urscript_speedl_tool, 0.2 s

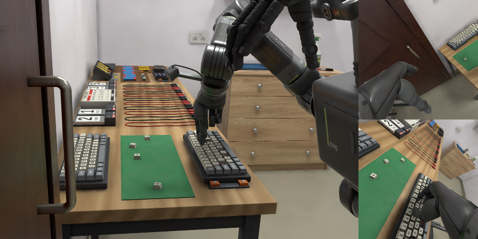R 69 318 905, 1 99 -11, -9 11 99, 11, tips 15 28 124, 15 66 126, 7 43 74, -10 40 66, -21 39 60. L 133 66 523, 0 100 0, 99 0 16, 96, tips 15 12 123, 21 -106 124, 4 -106 125, -13 -107 122, -28 -104 102. Base. Camera 387, 1 29 96, 100 -4 0

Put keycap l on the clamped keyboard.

speedl(in_tool([0.034, 0.037, -0.026, -0.04, -0.03, 0.00]), a=5) # right
rq_move(226) # right
set_thumb([0.000, 0.000, 0.000]) # right
set_index([0.000, 0.000, 0.000]) # right
set_middle([0.000, 0.000, 0.000]) # right
set_ring([0.000, 0.000, 0.000]) # right
set_little([0.000, 0.000, 0.000]) # right
speedl(in_tool([0.000, -0.002, 0.001, 0.00, 0.00, 0.00]), a=5) # left
rq_move(0) # left
set_thumb([0.000, 0.000, 0.000]) # left
set_index([0.000, 0.000, 0.000]) # left
set_middle([0.000, 0.000, 0.000]) # left
set_ring([0.000, 0.000, 0.000]) # left
set_little([0.000, 0.000, 0.000]) # left
set_base([0.000, 0.000, 0.00])
